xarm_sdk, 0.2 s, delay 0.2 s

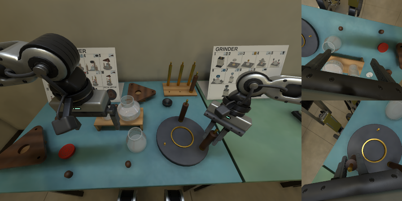R 297 -206 126, -28 26 -93, 69 72 0, 24. L 301 160 204, 0 0 -100, 0 100 0, 110. Base. Head 0 46. Camera 121 0 498, 69 0 -72, 0 -100 0
right.set_servo_cartesian([297.5, -206.4, 126.2, -179.8, -22.3, 136.3])
right.set_gripper_position(185)
left.set_servo_cartesian([301.3, 160.3, 204.2, -180.0, 0.0, -179.9])
left.set_gripper_position(850)
base.move(0.0, 0.0, 0.0)
head.move(0.0, 46.0)

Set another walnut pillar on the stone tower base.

right.set_servo_cartesian([297.2, -206.5, 120.6, -179.8, -22.3, 136.3])
right.set_gripper_position(0)
head.move(0.0, 46.1)
